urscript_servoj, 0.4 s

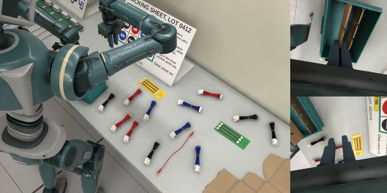R joints 99 51 -97 115 -85 88 2, 411 -200 226, 0 0 -100, 87 -49 0, 16. L joints 86 1 -101 109 82 -81 0, 282 -73 128, 0 -1 -100, 95 -32 0, 2. Torso joints 416. Base. Camera -527 -618 1132, 60 17 -78, 28 -96 0
servoj([1.7348, 0.8924, -1.6919, 2.0006, -1.4762, 1.5367, 0.0364]) # right
rq_move(218) # right
servoj([1.4971, 0.0185, -1.7581, 1.9018, 1.4342, -1.4114, 0.0080]) # left
rq_move(250) # left
set_torso([0.416])
set_base([0.000, 0.000, 0.0000])

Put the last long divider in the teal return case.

servoj([1.4566, 0.0133, -1.8014, 1.8800, 1.3843, -1.3811, 0.0044]) # left
rq_move(255) # left
set_base([0.000, 0.000, -0.0001])
